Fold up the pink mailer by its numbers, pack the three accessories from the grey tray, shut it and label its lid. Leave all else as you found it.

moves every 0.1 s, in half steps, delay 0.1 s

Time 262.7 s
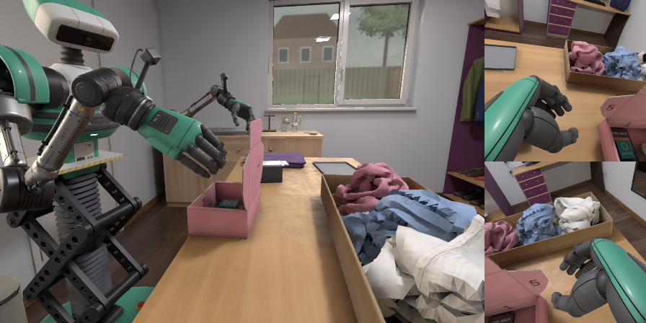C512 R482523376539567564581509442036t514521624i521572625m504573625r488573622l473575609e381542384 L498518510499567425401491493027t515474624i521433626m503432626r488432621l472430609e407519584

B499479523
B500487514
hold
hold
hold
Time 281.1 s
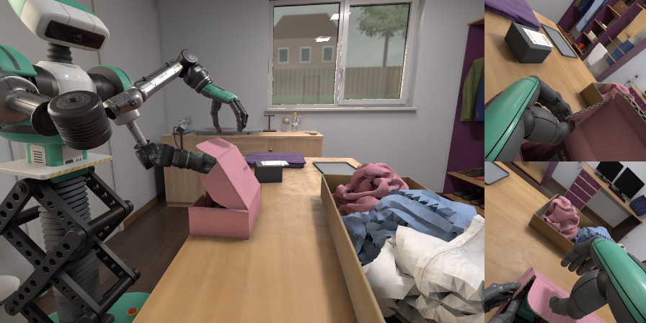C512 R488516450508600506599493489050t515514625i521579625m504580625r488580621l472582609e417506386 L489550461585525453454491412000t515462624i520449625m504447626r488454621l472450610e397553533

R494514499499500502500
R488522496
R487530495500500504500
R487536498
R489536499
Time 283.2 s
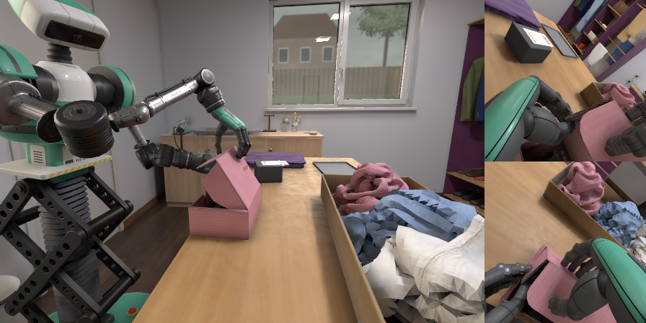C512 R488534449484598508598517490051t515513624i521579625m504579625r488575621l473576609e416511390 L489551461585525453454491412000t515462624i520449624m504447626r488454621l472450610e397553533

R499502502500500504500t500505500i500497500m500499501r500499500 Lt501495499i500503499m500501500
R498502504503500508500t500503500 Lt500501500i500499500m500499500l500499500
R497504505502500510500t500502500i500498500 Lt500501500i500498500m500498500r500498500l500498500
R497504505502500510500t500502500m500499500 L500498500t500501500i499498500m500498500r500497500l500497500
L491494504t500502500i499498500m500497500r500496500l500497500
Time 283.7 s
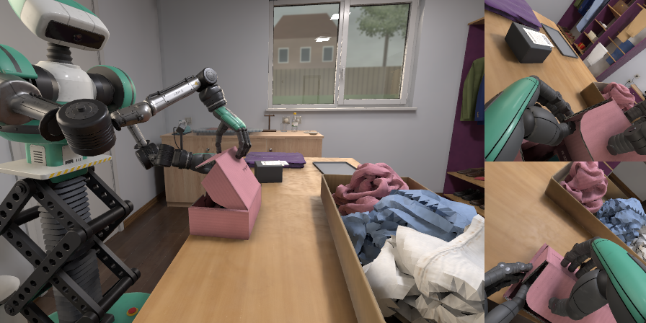C512 R488534449480597509597521490051t515513625i521579625m504579626r488574621l473575609e417510391 L489551461585526453454491412003t515464625i521448625m504446626r488454621l473449609e397553533

Rt501502500i500498500 L480490512t500505500i500493500m500493500r500493501l499493500
R496506503499498502500m501499500 L468490524t500510500i500487501m500489500r500483501l500483500
L461486536t500516500i501484501m500489500r500481501l500481500
Rt500504500 L471482557t500521499i500482500m500488499r500481500l501481500
Rt500506500 L491480574t501525498i500482500m500486500r500483500l499482500e486474571
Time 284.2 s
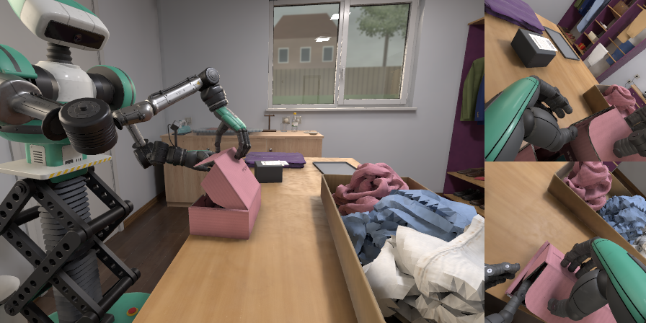C512 R488534450477597509597524491053t516511625i521579625m504579625r488573621l473575609e417509392 L483548466584526453454491412026t514475625i520435625m504435626r488438621l472433610e393553539

R498506504501500498500i500497500 L516484574505510503500t501518499i500481500m500483500r500480500l501485500
R496508503500500496500 L539488565512522506500t500515500i500481500m500479500r499478500l501486498
R495514502500500491500e493508483 L564498546519538512500t500513501i500482500m500478500r500480501l501487496
R492518503499500488500t501505500i500499500 L582506529526552515500t500513499i500483499m500479500r500483500l500486494
R489518503499500488500t501504500 L591510520531558518500l500491496e560404567
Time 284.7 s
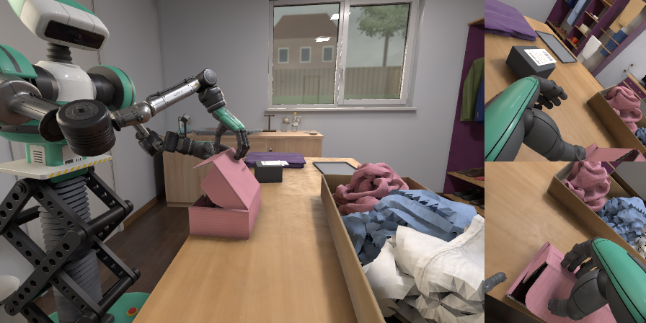C512 R487535450480598509597520490052t515511625i521578626m504579625r488573621l473575609e416510390 L489546483574534442440495420083t515504624i521405626m504407625r488406622l473407608e393540560

R489520503498500486500 L593510516531560518500r500492499l499493496e568404546
R492522503498500486500t501504500 L594510505531556518500l499496498e573422515
R493520501500500487500 L595514490531552514500e582442484
R493516501499500488500m499500500 L594518465533548510500
R496514503499498493500 L592522444534544508500
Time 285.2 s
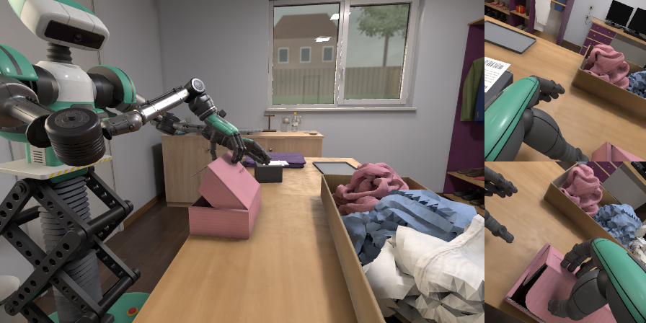C512 R485539450492599508599509490053t515510625i521577625m504578625r488573621l473575609e413515385 L509549484535558427410501457096t515512623i521395624m504394625r488394622l472397603e412519568

Rt501506500 L588522428533542506500
R500506500m500499500 L585524422534540504500
Rt500508500i500498500 L571526419530536502500
L551528418524528501500
Rt500508499 L520534418515516501500
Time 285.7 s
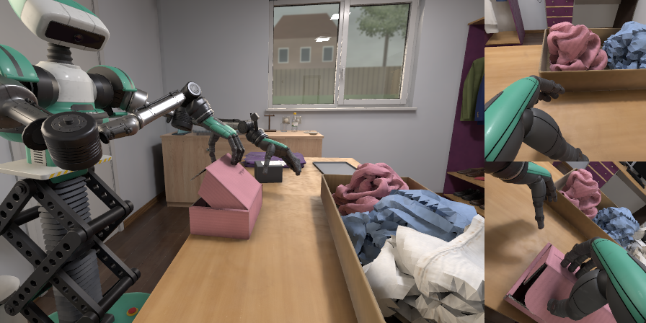C512 R484540451496600507599504491053t516511625i521578626m504579626r488573621l473575609e412516385 L534557467503581441400502499096t515512623i521395624m504394625r488393621l472395602e436513541

Rt500507499 L495536419
L482534426
Rt500505500 L480530438503500499500e501504467
Rt500504500i500499500 L481522459
Rt500503500 L486510479
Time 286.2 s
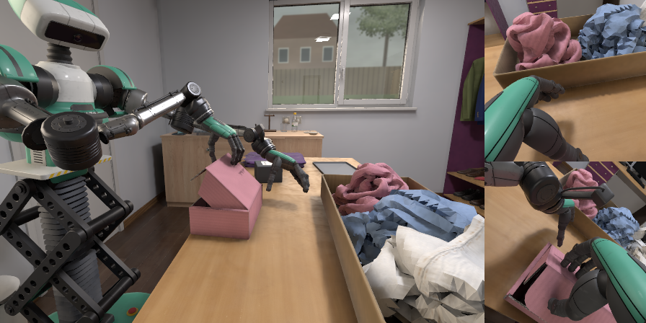C512 R484540451496600507599504491052t516512624i521578626m504579626r488573621l473575609e412516384 L533566448498585447400502506096t515512623i521395624m504394625r488393621l472395602e440514522

Rm500499500 L491506495
Rt499503500
L500500500
hold
hold
hold
Rt499504500
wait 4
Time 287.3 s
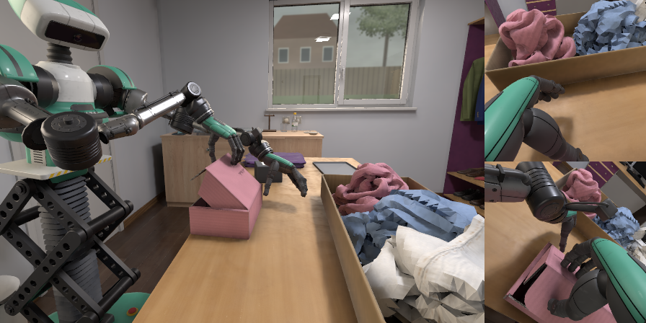C512 R484540451496600507599504491053t516511625i521578626m504579626r488573621l473575609e412516384 L531567445498585447400502506096t515512623i521395624m504394625r488393621l472395602e440514522

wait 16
R498506499499502497500 L497500501
R496508500498502495500 L496500500
R492512503500502491500 L493500501500502500500
R490516502499502488500 L490498502
R493520501499500488500 L492500503499502502500
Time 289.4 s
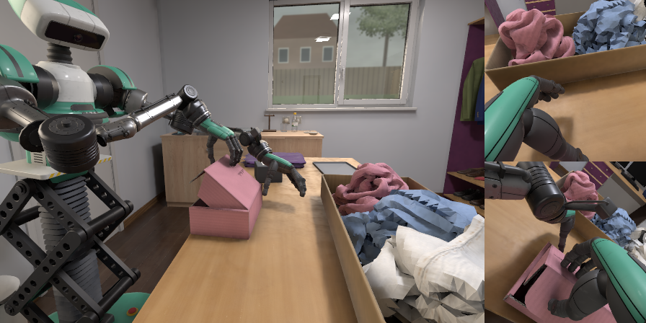C512 R483542451502600507599499489053t515511625i521578626m504579626r488573621l473575609e411517384 L530567445498585447400502507096t515512623i521395624m504394625r488393621l472395602e439515524

R497524501497500487500 L495500502
R503530499498500486500
R505530498499500484500t500506500
R505528498498500486500t500511499i500498499
R503522499498500490500t500513499i500498500 Lt499503499
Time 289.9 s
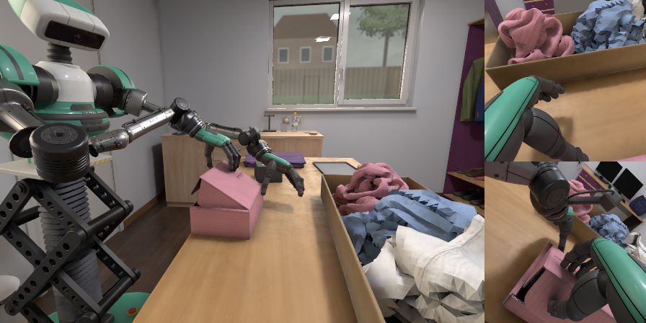C512 R483548451515599505598486489055t515508625i521577626m504579626r488573621l473575609e408522381 L529567445497585447400501508096t516510624i521395624m504394625r488393621l472395602e439515525

Rm501499500
Rt501511499m501498499 L500502500t499504499
R504508497500500500500 Lt500505498
Rt500508500i499500500m500499500 Lt500506498
Rt500507500i500501500
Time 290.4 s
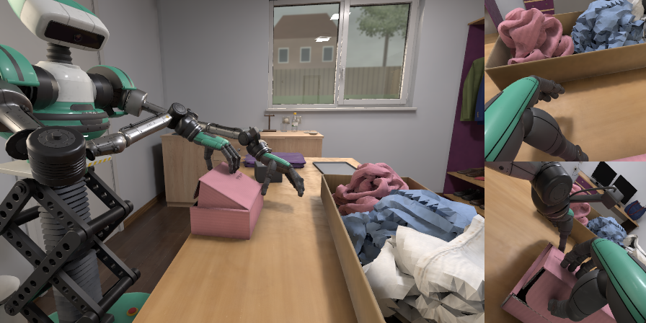C512 R483549451518598505598482489052t515510624i521577625m505579625r488573621l473575609e406523380 L529567445497585447400501508096t516510624i521395624m504394625r488393621l472395602e439515525

Rt500506500 Lt499506497
Lt499507497
Rt501508500i500499500
Rt501510499 L500500500500502500500t499508497
Ri500498500
L499500502500500500500t498508497
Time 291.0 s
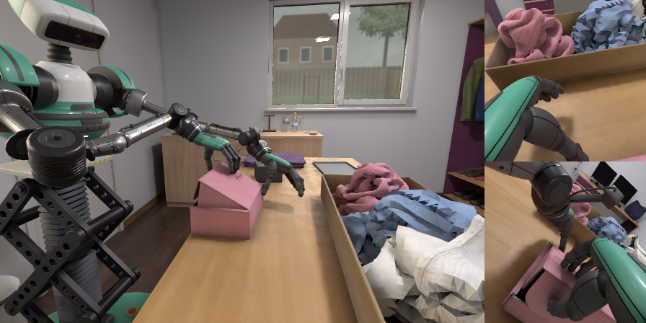C512 R484549451518598505598482489054t516510625i521577625m504579625r488573621l473575609e406523380 L529567445497585447400502508096t516510623i521395624m504394625r488393621l472395602e439515525

Ri500499500 Lt498508497
Rt500509500 Lt498509497
Rt500508500
Lt498509496
Rt501512499i500498500m500498500 Lt498509496
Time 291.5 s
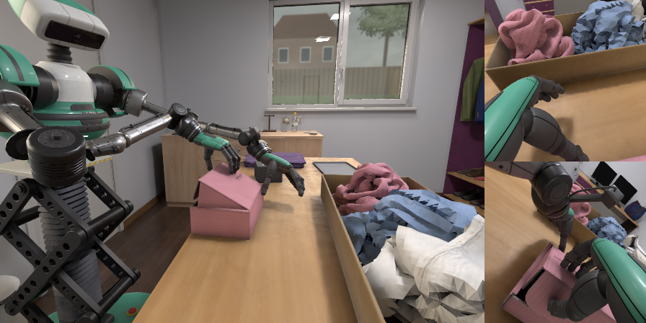C512 R484549451518598505598482489054t516510624i521577625m504579625r488573621l473575609e406523380 L529567445498585447400502508096t516511624i521395624m504394625r488393621l472395602e439515525

R505504498499500497500 Lt498510496
R505506498498500495500
R505506498499500493500
R505506498498500490500
R504506500498500490500
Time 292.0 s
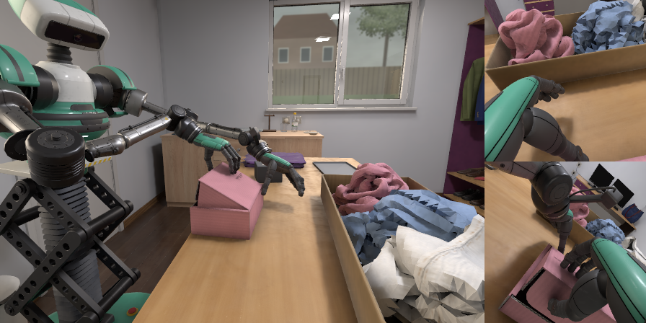C512 R484550451522597504597479489051t516511624i521576625m504577625r488573621l473575609e406524380 L529567445498585447400502508096t516511623i521395624m504394625r488393621l472395602e439515525

R504504500 Lt498510496
R504502500499500497500i500499500 Lt498511496
hold
Lt497511495
hold
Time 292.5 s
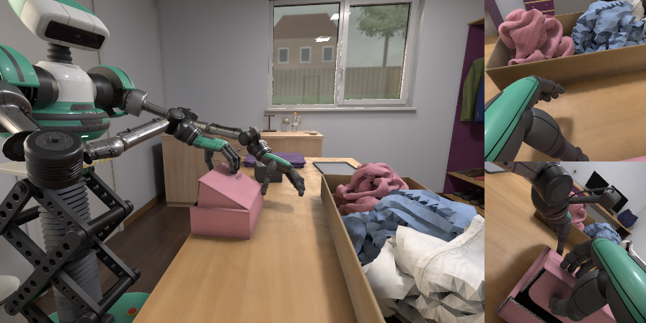C512 R485550451526596503596474490048t515513624i521575625m504577625r488573621l473575609e405524379 L529567445497585447400502508096t515511623i521395624m504394625r488393621l472395602e439515525

R503502499
hold
R503502499499502497500
R500506500498502495500
R497512501498500490500
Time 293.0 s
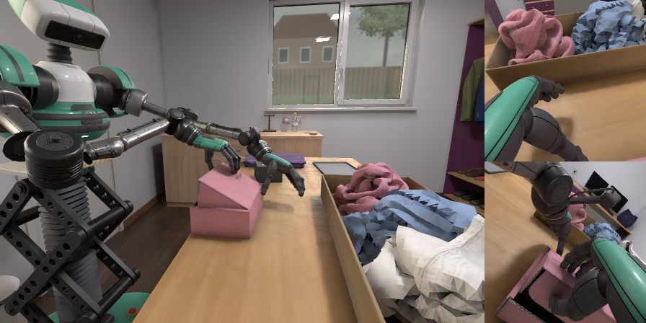C512 R485550451527596503596474490047t516514624i521575625m504577625r488573621l473575609e405524379 L529567445498585447400502508096t515512623i521395624m504394625r488393621l472395602e439515525

R493520501496500482500i500499500 Lt499510496
R492524503496500478500
R495520502497500480500
R497516501497500487500i500498500e494504495
hold
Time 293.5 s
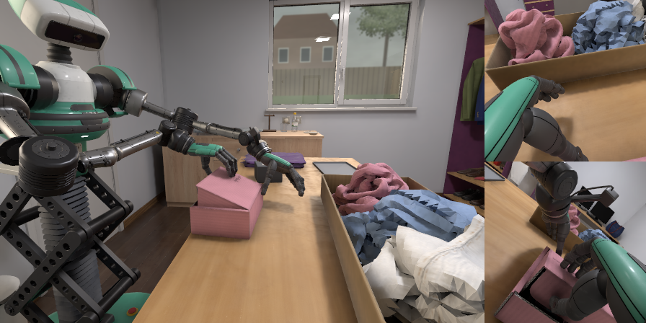C512 R483554451540592500591460490046t516515624i521575625m504577625r488573621l473575609e402528378 L529567446498585447400502508096t515512623i521395624m504394625r488393621l472395602e439515525

R500504500499500497500t501506500
hold
hold
R500500500502500510500t501504500i500499500
R498498499503502520500t500501500
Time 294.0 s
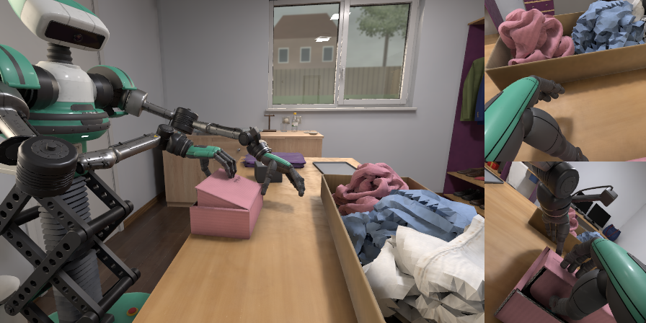C512 R483555451542591499590458491046t516515624i521576625m504577625r488573621l473575609e402528378 L529567446497585447400502508096t515513623i521395624m504394625r488393621l472395602e439515525

R496494498504502531500t500500499i500501500m500501500r500501500l500501500 Lt500509496
R494496499505502543500t500501500i500501500m500501500r500502500l500502500
R492502498506502550500t500501500i500502500m500501500r500503500l500503500
R491508500507502548500i500502500m500502500r500503500l500503500
R493516501505502539500t500495500i500508500m500505500r500508500l500508500 L505498498
